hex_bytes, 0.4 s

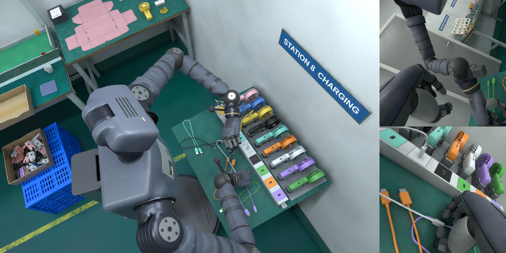R 87 1221 315, -1 100 4, 93 0 37, 8, tips 18 30 107, 18 64 108, 7 43 74, -10 40 66, -22 39 59. L 56 994 384, 27 74 -61, 41 49 77, 8, tips 15 -31 124, 15 -63 126, 7 -44 74, -10 -41 66, -22 -39 59. Base. Camera 1224, -12 88 45, 99 14 0

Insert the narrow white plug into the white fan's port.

81E749815800800800E93800800800800800800800800800800800800800800800800800800800800800E9D800800800800800800800800800800800800800800800800800800
